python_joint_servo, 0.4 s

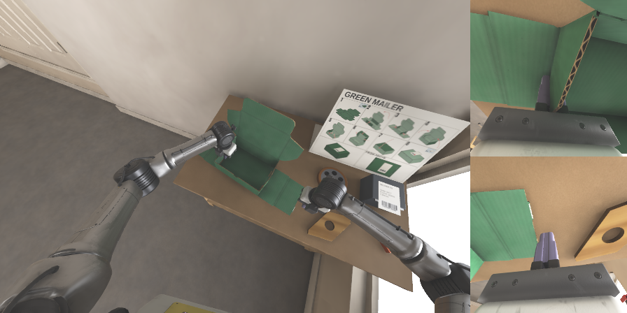R joints 40 53 -65 119 57 -88 79, 398 -246 39, 0 0 -100, -32 -95 0, 0. L joints 50 23 -63 80 53 -90 24, 563 130 20, 1 -1 -100, -40 -91 0, 3. Torso joints 382. Base. Head 12 63. Camera 222 13 692, 45 9 -89, 20 -98 0
right.servo_j([0.697, 0.917, -1.137, 2.072, 0.994, -1.544, 1.374])
right.gripper.move(0.000)
left.servo_j([0.881, 0.403, -1.106, 1.398, 0.926, -1.577, 0.421])
left.gripper.move(0.003)
torso.move(0.382)
base.move(0.000, 0.000, 0.000)
head.move(0.201, 1.098)

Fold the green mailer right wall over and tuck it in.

right.servo_j([0.696, 0.870, -1.184, 2.003, 0.955, -1.500, 1.372])
left.servo_j([0.874, 0.399, -1.112, 1.385, 0.926, -1.572, 0.415])
left.gripper.move(0.000)
torso.move(0.381)
head.move(0.202, 1.097)
